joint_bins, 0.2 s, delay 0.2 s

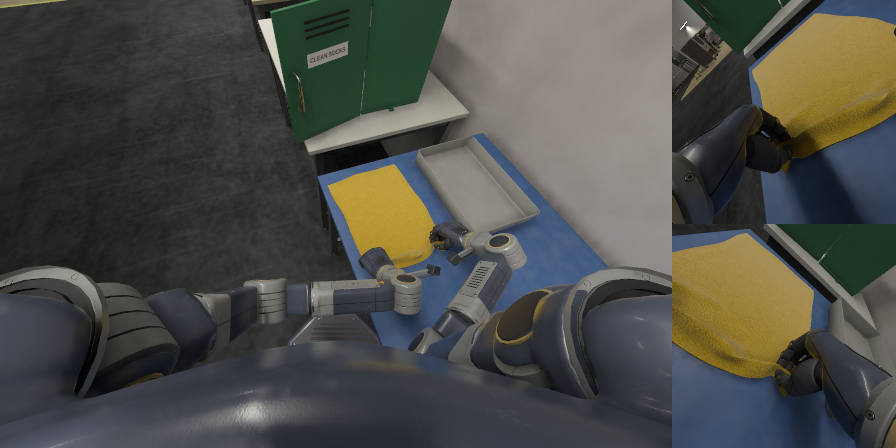R joints 45 0 -2 91 36 -75 -66, 392 -339 16, 2 4 -100, 94 33 3, 3, tips 17 41 122, 21 59 125, 4 60 124, -12 57 121, -27 59 110. L joints -40 24 -50 70 -20 -95 106, 312 -132 15, 5 -2 -100, -94 -33 -4, 2, tips 17 -42 122, 21 -59 125, 4 -59 124, -12 -56 121, -28 -59 109. Torso joints 674. Base. Head 0 62. Camera 94 -1 716, 47 0 -88, 0 -100 0

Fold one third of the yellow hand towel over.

128 128 128 128 128 128 128 0 128 129 128 128 128 128 129 127 128 128 127 128 128 128 128 128 128 128 128 128 128 128 0 128 127 128 128 128 128 128 129 128 128 129 128 128 129 128 128 128 128 128 128 128
